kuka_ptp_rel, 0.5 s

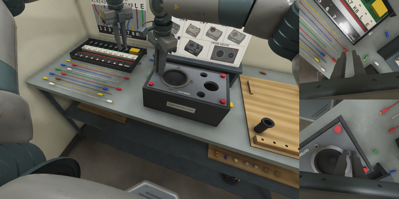R joints 105 -5 -97 73 -74 87 -63, 595 152 948, 0 0 -100, 64 77 0, 15. L joints 117 44 -119 78 111 -85 86, 684 379 979, 0 -1 -100, 84 -54 0, 20. Torso joints 602. Base. Camera 129 30 1323, 60 22 -77, 34 -94 0

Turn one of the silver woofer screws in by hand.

R: PTP_REL {A1 -1.99, A2 0.03, A3 3.08, A4 -0.07, A5 -2.89, A6 2.55, A7 -57.40}
